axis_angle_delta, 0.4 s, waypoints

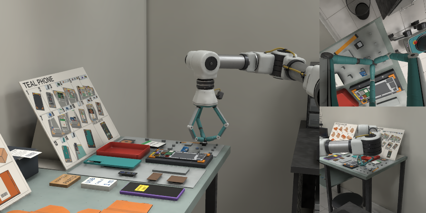R 507 -273 14, -1 0 -100, -54 84 1, 7, tips 0 -8 166, 10 5 167, -10 4 167. Base. Camera 153 1343 476, 30 -93 -19, -95 -30 0

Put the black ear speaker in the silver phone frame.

position: 1.0 -0.5 0.0; rotation: 0.00 0.00 1.00 42.3; gripper: 0.0; thumb: 0.0 0.1 0.0; index: -0.7 -0.2 -0.4; middle: 0.7 -0.1 -0.3
base: 0.0 0.0 0.0
